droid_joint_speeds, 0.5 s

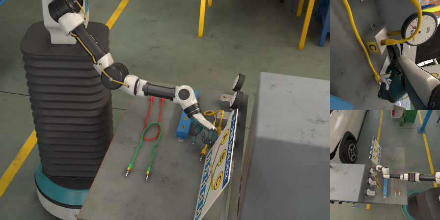R joints 38 21 50 -23 -51 0, 586 -561 30, -14 -63 -77, 98 -21 0, 15, tips 17 26 106, 17 68 108, 6 43 74, -10 40 66, -21 39 59. Torso joints 352. Base. Camera 412 -1885 1214, 1 80 -60, 100 1 3

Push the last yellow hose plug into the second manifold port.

[-0.01, -0.02, -0.14, -0.08, 0.13, 0.10, 0.84, 0.000, 0.000, 0.000, 0.000, 0.000, 0.000, 0.000, 0.000, 0.000, 0.000, 0.000, 0.000, 0.000, 0.000, 0.000, 0.000, 0.000, 0.000, 0.000]
